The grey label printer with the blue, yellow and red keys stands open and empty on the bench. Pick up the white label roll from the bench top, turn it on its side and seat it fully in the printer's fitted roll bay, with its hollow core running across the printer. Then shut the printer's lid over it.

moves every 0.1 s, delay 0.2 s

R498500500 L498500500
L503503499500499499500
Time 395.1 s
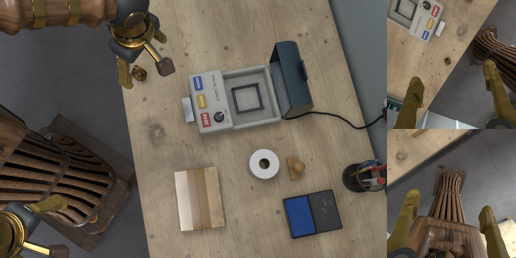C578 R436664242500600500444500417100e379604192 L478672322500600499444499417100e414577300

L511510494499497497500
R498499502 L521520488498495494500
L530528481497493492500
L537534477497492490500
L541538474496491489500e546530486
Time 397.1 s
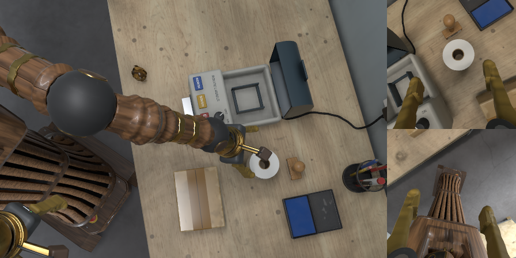C578 R436664242500600500444500417100e379603192 L542731283553585496490502400100e458627290

L503505500
L499500504499499498500
hold
hold
hold
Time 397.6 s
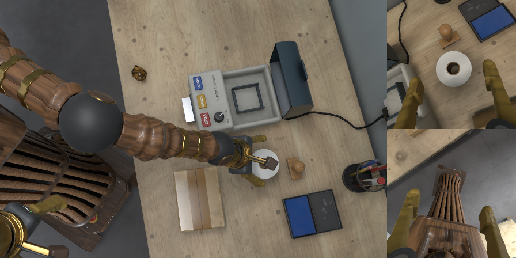C578 R436664242500600500444500417100e379603192 L546735279556583497493501400100e458633287

hold
hold
L495499508
L494498509
hold
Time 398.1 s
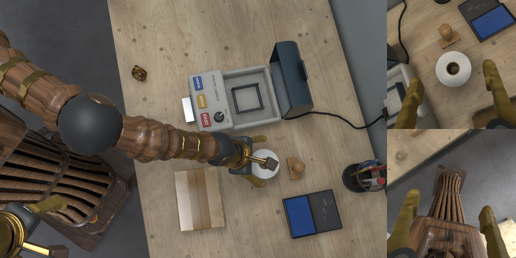C578 R436664242500600500444500417100e379603192 L546735279556583497493501400100e458634286

hold
hold
hold
L497508508
L499519508
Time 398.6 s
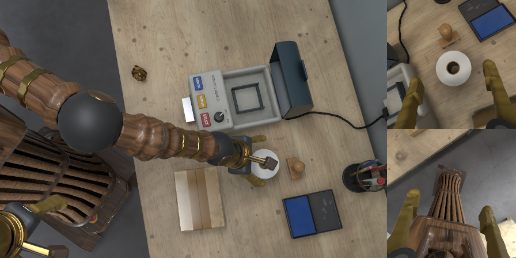C578 R436664242500600500444500417100e379603192 L546734279556583497493501400100e458633287

L502532508499500498500
L505538508
L505538508
L503534506
L499526504
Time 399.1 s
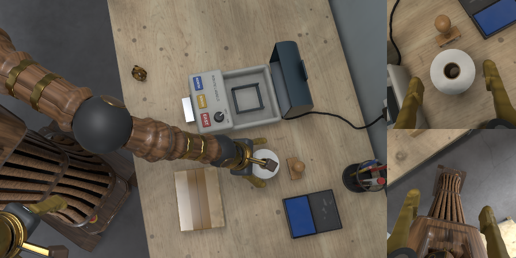C578 R436664242500600500444500417100e379603192 L549746280557582497493501400100e461643288

L497518504
L496508506
hold
hold
hold
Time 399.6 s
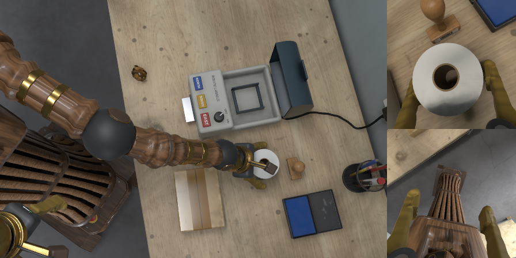C578 R436664242500600500444500417100e379603192 L551757279557582497493501400100e460659287

L494495508499500499460
L494495508499500499460
L494495509499500499460
L494495508499500499490
L494494508499499499490
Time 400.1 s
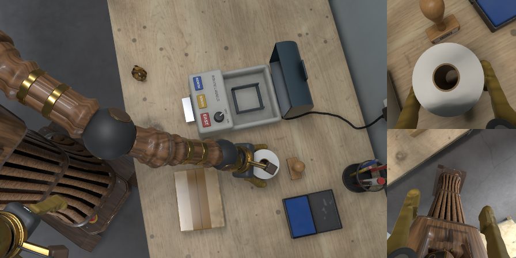C578 R436664242500600500444500417100e379603192 L551757279557582496493500400088e460660287

L494485508497498500490
L494474507495496502490
L495458507492493504500e498488494
L493449507489491507500
L492447508487489509500
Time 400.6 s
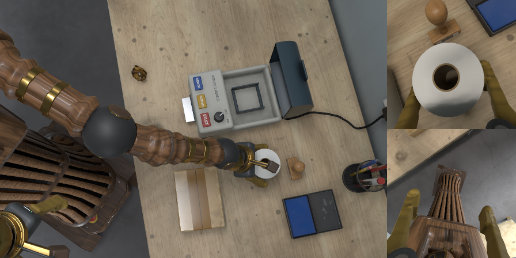C578 R436664242500600500444500417100e379603192 L551753279556583495496497400087e460656288

L491452511486488510500
L490462515485487510500
L490469517485486510500
L489474518484486510500
L489478518484487510500e508502514
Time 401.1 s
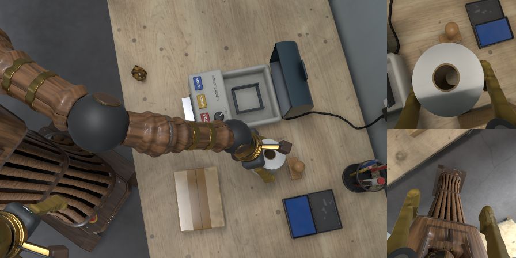C578 R436664242500600500444500417100e379604192 L548733282544589486517476404088e460636289

L488481519484487510500
L488484519484487510500
L488485519484487510500
L488486519484487511500
L489486519485487511500
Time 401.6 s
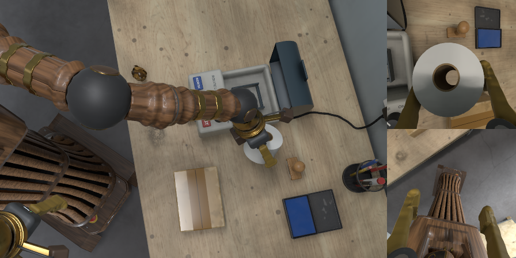C578 R436664242500600500444500417100e379604192 L545726288534590474538461416087e462629295

L489486519485487510500
L490487519485487510500
L490487519485487510500
L491488520485487510500
L491488520485487510500
